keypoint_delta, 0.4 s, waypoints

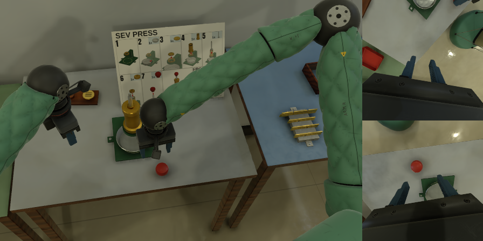R -23 958 532, 0 100 0, -96 0 -29, 73. L -257 793 483, 0 100 0, 59 0 -81, 36. Camera 1085, 5 82 56, 100 -6 0

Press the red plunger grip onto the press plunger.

R523553487495500512505500487 L500500500
